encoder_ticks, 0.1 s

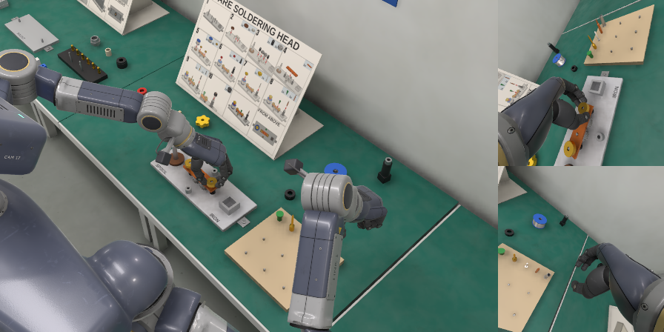R joints 75 76 -60 104 60 -91 31, 478 -395 192, 0 0 -100, 97 -26 0, 30, tips 15 24 124, 24 69 125, 6 69 125, -10 40 66, -22 39 59. L joints 23 90 -102 85 89 -41 4, 518 -26 56, 0 0 -100, -52 86 0, 18, tips 15 -30 124, 24 -63 125, 6 -63 125, -10 -43 56, -22 -42 51. Torso joints 502. Base. Camera -175 -587 1097, 56 37 -74, 54 -84 0
2905,2908,1370,3230,2735,1009,2397,30,15,24,124,24,69,125,6,69,125,-10,40,66,-22,39,59,2314,3072,890,3015,3057,1576,2093,18,15,-30,124,24,-63,125,6,-63,125,-10,-43,56,-22,-42,51,502,0,0,2048

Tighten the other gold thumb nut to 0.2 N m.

2904,2909,1371,3228,2735,1009,2397,30,14,24,124,24,70,125,6,70,125,-10,40,66,-22,39,59,2308,3007,972,2927,3201,1481,1743,3,15,-48,119,23,-55,122,6,-56,122,-10,-43,56,-22,-42,51,501,0,0,2048
